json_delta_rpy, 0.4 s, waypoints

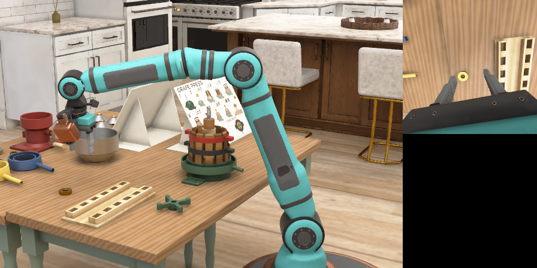R 773 228 153, -1 -12 -99, -100 0 1, 62. Camera -358 1987 798, 35 -89 -28, -93 -37 0

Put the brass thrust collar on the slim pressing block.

{"arm": {"position": {"x": 45.1, "y": 43.2, "z": -93.9}, "rotation": {"roll": 0.9, "pitch": -0.2, "yaw": 1.7}}}
